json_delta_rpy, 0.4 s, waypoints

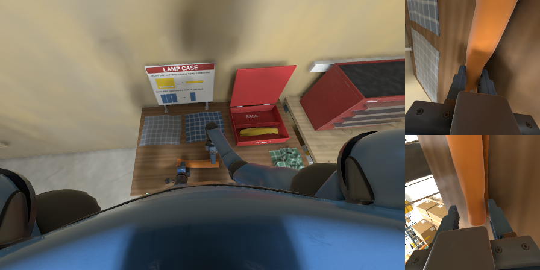R 351 -100 47, -62 0 -79, 79 -1 -62, 52. L 334 97 30, 70 0 -71, -71 0 -70, 25. Base. Head -6 63. Camera 95 -6 919, 45 -5 -89, -10 -99 0

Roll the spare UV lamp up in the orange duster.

{"right": {"position": {"x": -6.7, "y": 0.3, "z": 5.8}, "rotation": {"roll": 0.2, "pitch": -17.2, "yaw": 0.0}, "grip": 0.66}, "left": {"position": {"x": -0.9, "y": -0.3, "z": 0.6}, "rotation": {"roll": -0.1, "pitch": -0.2, "yaw": 0.1}, "grip": 0.18}, "base": {"forward": -0.1, "left": 0.0, "turn_left": 0.0}}
